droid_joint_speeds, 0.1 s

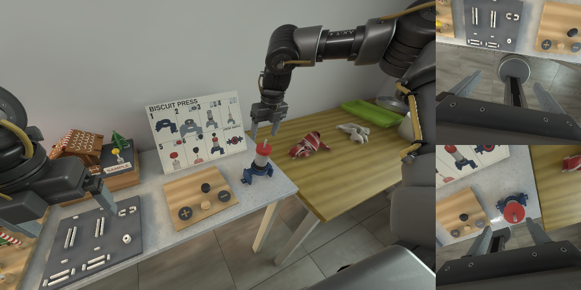R joints 128 37 -126 97 -75 28 -34, 535 -338 1088, 0 0 -100, -2 -100 0, 73. L joints 142 29 -105 137 -62 39 -158, 342 174 1153, 0 0 -100, 0 -100 0, 110. Torso joints 734. Base. Camera 130 -27 1440, 73 -24 -64, -31 -95 0

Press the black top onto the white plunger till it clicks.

[0.01, -0.36, -0.13, 0.29, 0.49, 0.02, 0.69, 0.34, -0.02, 0.02, 0.00, 0.05, 0.01, -0.04, 0.03, 0.00, 0.014, 0.000, 0.000, 0.00]
